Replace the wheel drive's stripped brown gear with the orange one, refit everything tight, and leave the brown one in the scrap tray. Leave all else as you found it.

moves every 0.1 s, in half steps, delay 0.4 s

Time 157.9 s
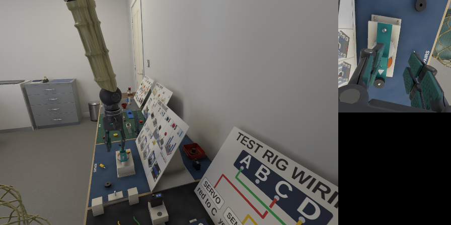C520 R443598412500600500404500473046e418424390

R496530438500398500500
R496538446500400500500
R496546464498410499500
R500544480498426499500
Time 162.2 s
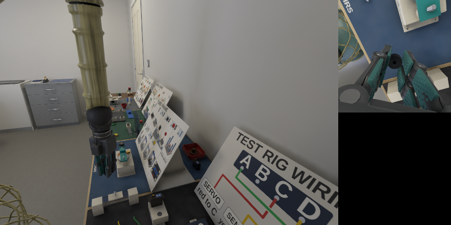C520 R442608385500600500597500475022e439430369

R509480521500410500500e530518424
R510480522500408500500e526520433
R514482523501406503500e523522445
R515484526501404503500e524526449
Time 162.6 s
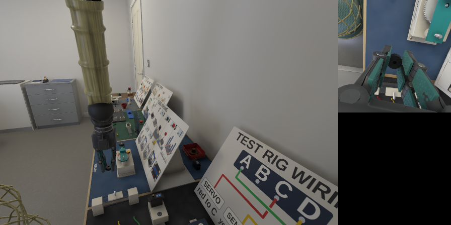C520 R444603387500600500596500527022e446431350

R514484528500404500500e522528457
R515486530500402500500e522528464
R517486531502402501500e520528467
R516488528502402501500e519530471
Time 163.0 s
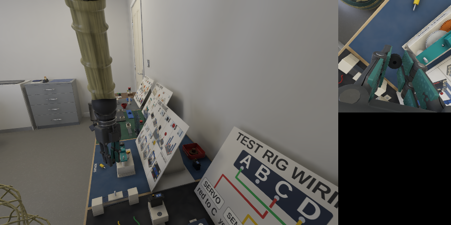C520 R446599391500600500558500582022e452435335

R514490528502402501500e519530475
R513494525502400501500e519530482
R510498522500404500500e519530486
R508506516500410500500e517532490
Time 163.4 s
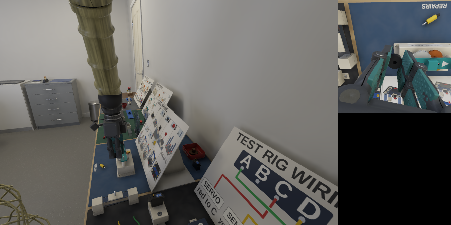C520 R450596398500600500489500599022e456441327

R506514511502432501500e514526497
R502520505502468501500e510518506
R499518502500492500500e507512509
Re504506506
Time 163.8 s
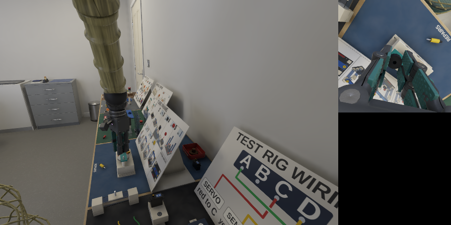C520 R453594403500600500426500567022e460447322

hold
R500500500
hold
hold
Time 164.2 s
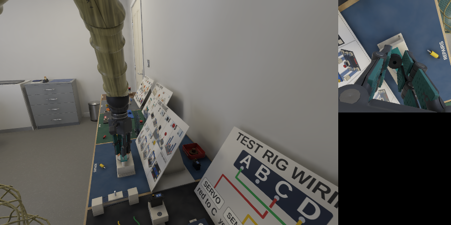C520 R454598404500600500409500541022e463452323

R500506500
R500514500
R502520501
R502518501
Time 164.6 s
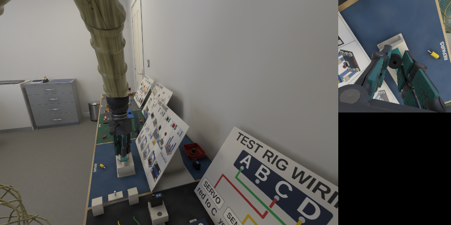C520 R454598404500600500409500541022e463452323

R500514500
hold
hold
hold
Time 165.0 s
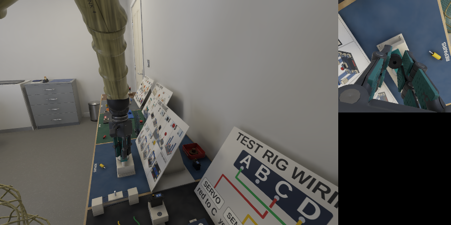C520 R454601404500600500409500541022e464453325

R501506498
R501512498500506500500
R501510498499542497500e500500511
R501510498499582497500
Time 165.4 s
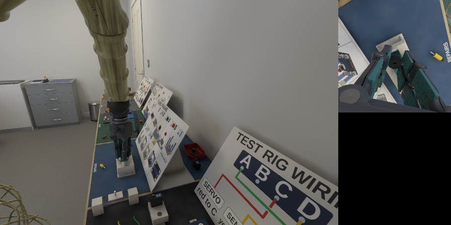C520 R454603404500600500409500541022e464454326

R501510498498600499500
R501510498498602499500e489486530
R501510498498604499500e489486530
R501510498498608499500e487482536
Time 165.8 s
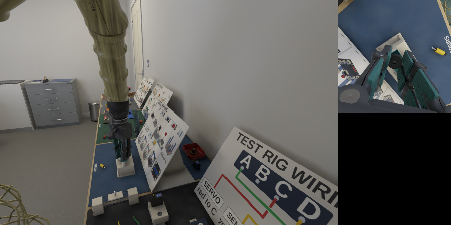C520 R454603404500600500420500560022e464454327

R501510498498610499500e485478541
R501510498498610499500e483476547
R502510496498610499500e478474552
R502510496498610499500e477474555
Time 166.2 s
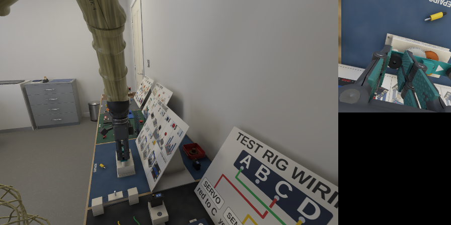C520 R454603404500600501483499599022e462450331

R502510496498608499500e473474560
R502510496496608498500e469472569
R502510496496610498500e464472576
R502510496498610499500e460474579
